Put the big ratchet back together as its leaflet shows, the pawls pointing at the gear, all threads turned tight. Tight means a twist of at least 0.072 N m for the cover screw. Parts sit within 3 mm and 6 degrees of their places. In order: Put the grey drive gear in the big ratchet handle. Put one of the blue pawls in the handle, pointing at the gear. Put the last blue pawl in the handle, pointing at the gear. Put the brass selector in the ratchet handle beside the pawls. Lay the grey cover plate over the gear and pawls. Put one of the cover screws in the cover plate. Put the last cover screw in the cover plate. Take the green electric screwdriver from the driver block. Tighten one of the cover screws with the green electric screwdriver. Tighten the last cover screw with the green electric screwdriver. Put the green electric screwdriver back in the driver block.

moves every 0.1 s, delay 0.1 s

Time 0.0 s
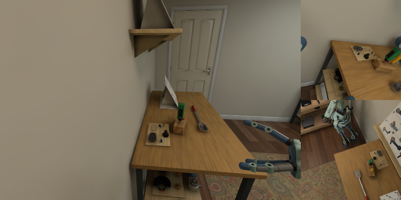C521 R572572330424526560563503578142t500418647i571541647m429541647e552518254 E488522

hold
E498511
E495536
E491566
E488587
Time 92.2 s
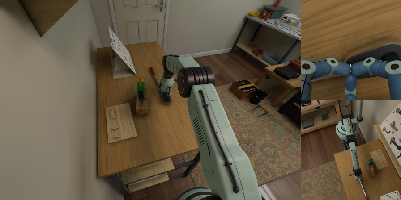C547 R524666418500600500447500415003t500490632i508504632m491505632e535573338 E484548

R500503500
R500500500
hold
hold
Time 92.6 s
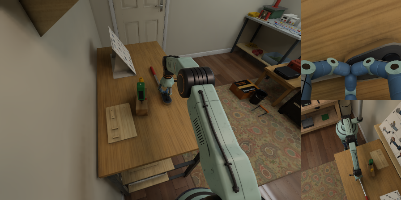C547 R524667418500600500447500415003t500490632i508505632m491505632e535574338 E484548

hold
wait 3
R500499500t500502499i497499498m503499498
Rt500499500i501500500m499500500
R500499500t500497500i502501500m498501500
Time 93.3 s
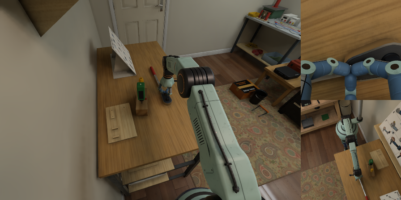C547 R524667418500600500447500415003t500490632i508505632m491505632e535574338 E484548

Rt500495500i504503500m496503500
Rt500495500i505503500m495503500
Rt500496500i505503500
hold
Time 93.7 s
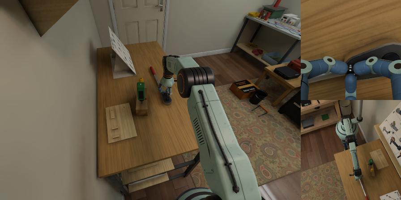C547 R524667418500600500447500415014t500485632i513507632m487507632e535574338 E484548

R500498500t500494501i506503501m495503501
R500490500t500483502i515508502m485509502
R500480500t500481507i521512511m479512511
R500468499t500482509m483510510
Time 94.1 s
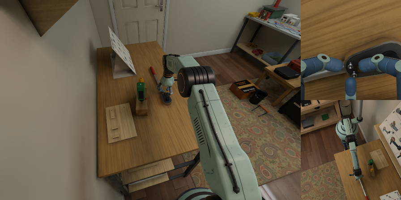C547 R524662418500600500447500415043t500470635i525515636m475514636e535571337 E484548

R499462498500502500500
R498466496502515501500
R497475494503528502500t500499501
R497478492504534503500
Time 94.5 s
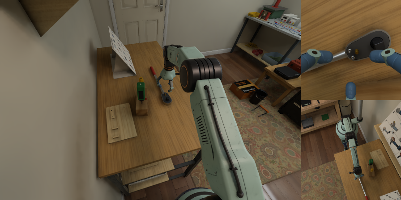C547 R523648417499600503430502429064t500461643i535520643m465520643e536560333 E484548

R496479491505535503500
R496479490505536504500t500499501
R496479490504536505500
R496479491504535505500
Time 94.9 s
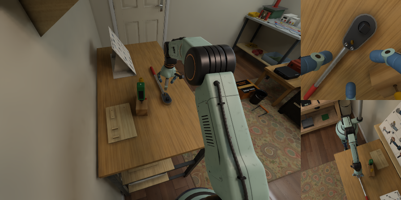C547 R522640413497599511405501468065t500460643i535520643m465520643e536550327 E484548

R495479491504536506500
R495479491504535507500
R496479491504535508500
R496479491504535509500
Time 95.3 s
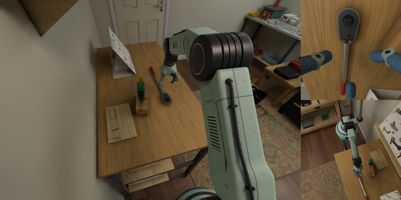C547 R520631409496598519402492520065t500459643i535520643m465520643e536539319 E484548

R496479491504535509500
R496479491503534510500
R496479491503534511500
R496479490503535512500
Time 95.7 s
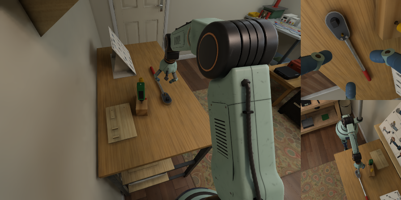C547 R518622406494596527428477565065t500459643i535520643m465520643e536531311 E484548

R496480490503534512500
R495480491503534513500
R495481491502534514500
R494482490502533515500
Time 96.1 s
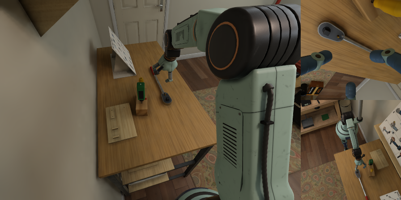C547 R516612401492593536480463591065t500459643i535520643m465520643e537522300 E484548

R492484490503533515500
R490486490502533516500
R488488490500533517500
R487491491498532517500
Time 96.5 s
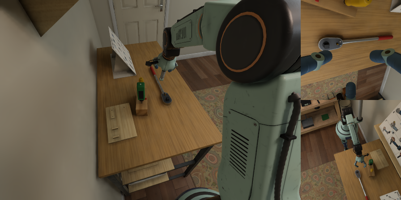C547 R512606397490590543534463586065t500459643i535520643m465520643e537518292 E484548

R485493491496532517500
R483496490495531517500
R482497490495532517500
R481498490495532517500
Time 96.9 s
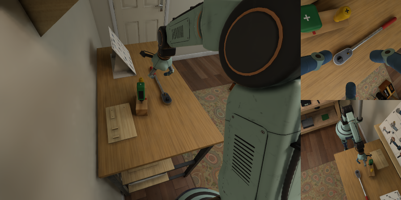C547 R506604393488590543573479565065t500459643i535520643m465520643e536516290 E484548

R480499490495531517500
R479501490495531518500
R480502491494532517500
R480502493490531514500
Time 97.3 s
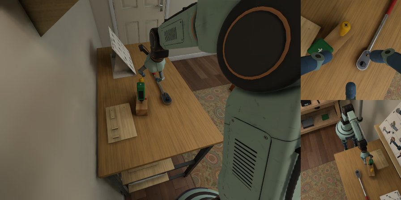C547 R497604389485589542597505524065t500459643i535520643m465520643e535516288 E484548

R481503496487529510500
R482505498482527505500
R484506500477525500500
R486506501478522497500
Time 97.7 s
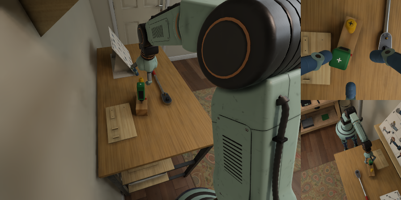C547 R489606387492597522596514474065t500459643i535520643m465520643e528522297 E484548

R489506502482519496500
R492504501487514497500
R494503500490510497500
R497502500494506498500
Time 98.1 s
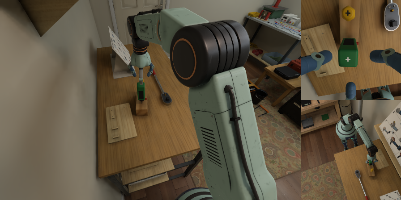C547 R485607386500600502587501452065t500459643i535520643m465520643e522532308 E484548

hold
R500500500
hold
R500502500
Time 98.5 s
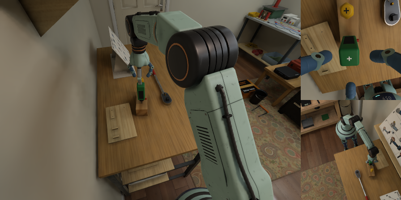C547 R485608386500600500586500450065t500459643i535520643m465520643e521534309 E484548

R499511498
R499521496
R499530496
R500535498
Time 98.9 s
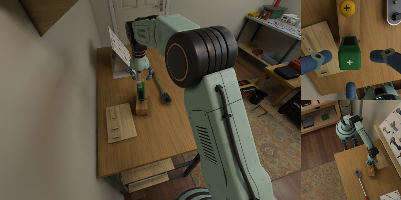C547 R484616385500600500587500450065t500459643i535520643m465520643e521534310 E484548

R500537499
R500538500
R500535500
R500531500
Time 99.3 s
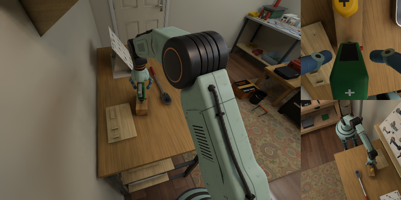C547 R484632385500600500587499450065t500459643i535520643m465520643e519538313 E484548

R500525499
R500516500
R500508500
hold
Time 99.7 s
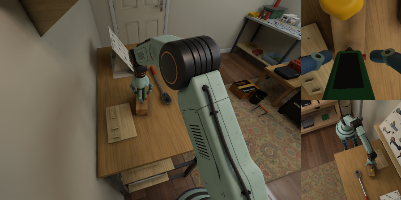C547 R484639385500600500587500450065t500459643i535520643m465520643e518540314 E484548

hold
hold
Rt500504495i496497494m504498494
Rt500504494
Rt500505494i496498494m504498494
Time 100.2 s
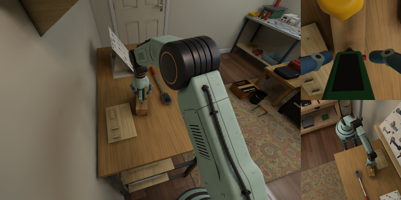C547 R484640385500600500587500450060t500462641i533519640m467519640e518540315 E484548

Rt500503496i496498494m504498494
Ri496498495m504498495
Rt500499502i496498497m504498497
Rt500496505i496498499m504498499
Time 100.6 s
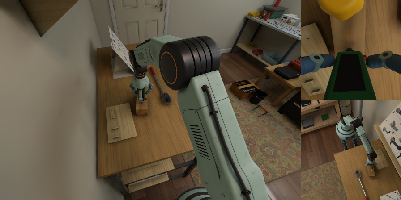C547 R484640385500600500587500450049t500465636i528516633m473516633e518540315 E484548

Ri496498500m504497500
Ri495497500m504497500
Ri495497500m504497500
Ri499500500m505498500
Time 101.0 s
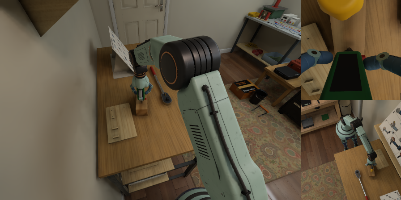C547 R484640385500600500587500450046t500461641i524514633m477513633e518540315 E484548

R500500500t500507496i496498498m504498498
Rt500517489i487493492m512493492
Rt500525483i478487483m520488484
Rt500527482i474484477m525486478
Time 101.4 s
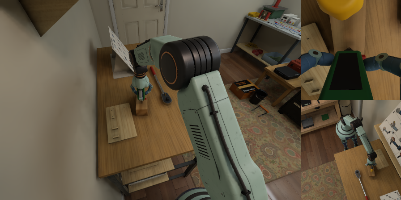C547 R484640385501600500587499450040t500466637i522515632m479512631e518540315 E484548

Rt500525485i474482478m525486480
hold
hold
Rm523487481
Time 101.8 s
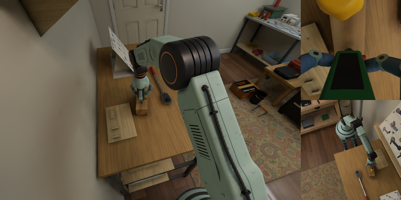C547 R484640385500600500587500450039t500466637i522515632m481511631e518540315 E484548

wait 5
Ri475481477m524488480
hold
hold
hold
hold
R500498500
hold
hold
Rt500524486i475480476m524489480
hold
R500497500
R500490500
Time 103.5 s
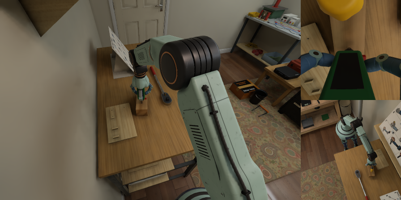C547 R484640385500600500587500450039t500466637i522515632m481511631e518540315 E484548

R500480499501500500500
R500469499
R500461500501499500500
R503456503500495501500
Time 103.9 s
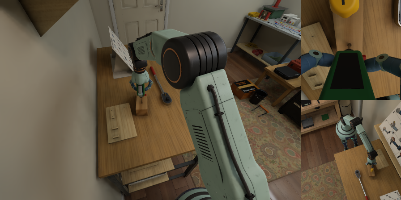C547 R484628385501600501587500450039t500466637i522515632m481511631e520536311 E484548

R507455507500489501500i475480475m525490480
R515468512500479500500
R521482518500470500500
R525493522499466500500
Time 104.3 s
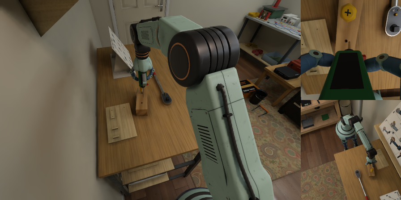C547 R490614390499600501597501478039t500466637i522515632m481512631e523535311 E484548

R526497524500464500500
R526500523500465500500
R527501523500465500500
R527504523500464500500t500524487i475479474
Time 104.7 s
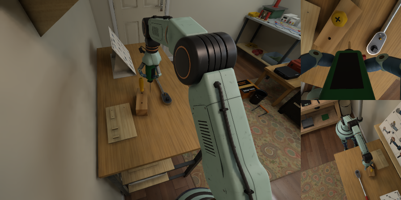C547 R501613400499600500595501530039t500466637i522515632m481512631e527541318 E484548

R526507523501464500500
R525510522501464500500
R524512521501465500500
R523514520501465500500
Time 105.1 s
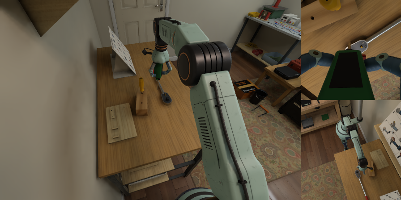C547 R512618410499600500567501574039t500465637i522514632m481511631e531549326 E484548

R522515519501466500500m524491481
R519516516501471500500
R514517512500476500500
R508518507500486499500
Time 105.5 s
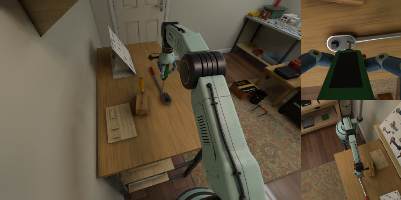C547 R520625417498600500529501596039t500465637i523514632m482511631e535559332 E484548

R503518503
R501511500
hold
hold
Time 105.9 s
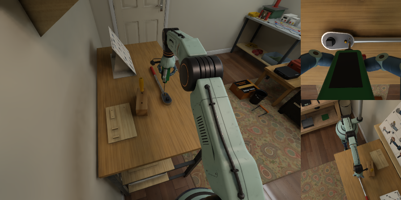C547 R521630418499600500525500597039t500465637i523514632m482511631e535561333 E484548

R500499500
hold
R499501500500500501500
R498503500
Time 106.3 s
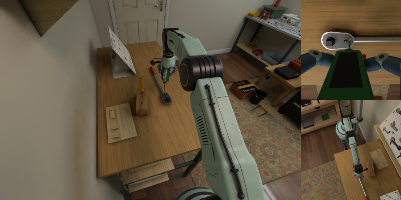C547 R521631418499600500525500597039t500465637i523514632m482511631e535561333 E484548

R498505500
R498505500
R499504499t500524488i475480473m524492482
R500504499500500501500
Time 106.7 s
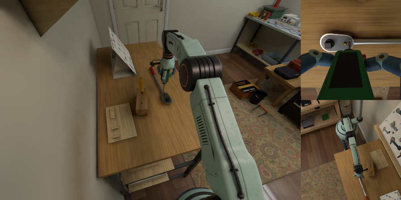C547 R520633418499600500525500597039t500465637i523514632m482512631e535561333 E484548

R500504500
R500505500i474480472
hold
hold
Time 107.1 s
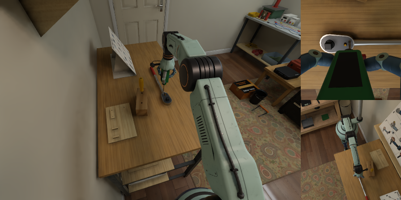C547 R520634418498600500525501597039t500465637i523514632m482512631e535562333 E484548

hold
hold
R500506500
R500507501
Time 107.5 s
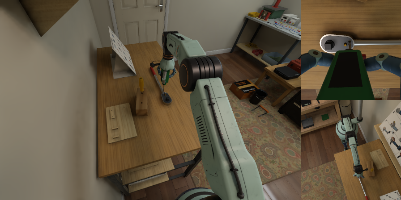C547 R520634418498600500525501597039t500465637i523514632m482512631e535561333 E484548

hold
R499507501
hold
hold
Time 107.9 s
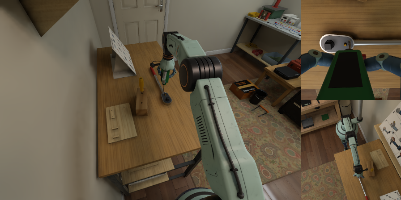C547 R520634418498600500525501597039t500465637i523514632m482512630e535562334 E484548

R499508500
hold
Rt500524489m523493484
R500507501
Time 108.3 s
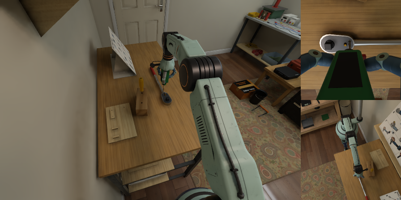C547 R520635418498600500525500597039t500465637i523514632m482512630e535562333 E484548

Rt500526483i474484479m521487482
R499507501
hold
hold
